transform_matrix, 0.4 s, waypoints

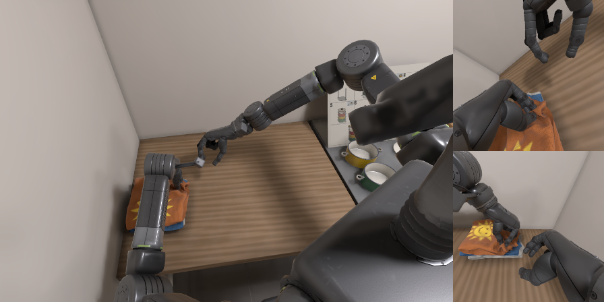R 562 -21 133, -8 47 -88, 84 51 19, 30, tips 15 24 125, 24 69 126, 6 70 125, -10 40 67, -21 39 60. L 581 99 77, -1 0 -100, -89 45 1, 1, tips 15 -32 124, 24 -47 125, 6 -48 126, -10 -43 56, -22 -41 51. Base. Camera 10 270 764, 60 -40 -69, -58 -81 -4
right matrix: -0.535 0.841 -0.079 0.562 0.725 0.505 0.468 -0.021 0.433 0.193 -0.880 0.133; gripper: 0.030; thumb: 0.015 0.024 0.125; index: 0.024 0.069 0.126; middle: 0.006 0.070 0.125; ring: -0.010 0.040 0.067; little: -0.021 0.039 0.060
left matrix: -0.449 -0.893 -0.007 0.581 -0.893 0.449 0.005 0.099 -0.001 0.009 -1.000 0.077; gripper: 0.001; thumb: 0.015 -0.032 0.124; index: 0.024 -0.047 0.125; middle: 0.006 -0.048 0.126; ring: -0.010 -0.043 0.056; little: -0.022 -0.041 0.051
base: 0.000 0.000 0.000

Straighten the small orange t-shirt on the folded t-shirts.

right matrix: -0.601 0.798 -0.038 0.553 0.725 0.564 0.395 -0.024 0.337 0.209 -0.918 0.133
left matrix: -0.449 -0.893 -0.031 0.574 -0.893 0.449 0.015 0.103 0.001 0.034 -0.999 0.071; gripper: 0.000; thumb: 0.021 -0.078 0.099; index: 0.016 -0.027 0.113; middle: 0.003 -0.026 0.111; ring: -0.010 -0.043 0.055; little: -0.021 -0.041 0.051
